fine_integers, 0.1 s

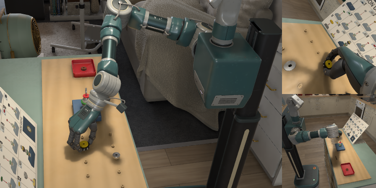R 520 147 36, 0 0 -100, 82 58 0, 31, tips 15 24 124, 24 69 125, 7 70 125, -10 40 64, -21 39 58. Base. Camera 504 1054 894, -14 -80 -58, -99 13 7
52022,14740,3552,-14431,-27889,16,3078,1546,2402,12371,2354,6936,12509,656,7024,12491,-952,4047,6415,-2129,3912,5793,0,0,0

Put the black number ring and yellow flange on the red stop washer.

52097,14272,6720,-14436,-27885,2,1578,1508,2881,12320,2354,6636,12509,656,6724,12491,-952,4047,6114,-2029,3912,5493,2,-14,-2
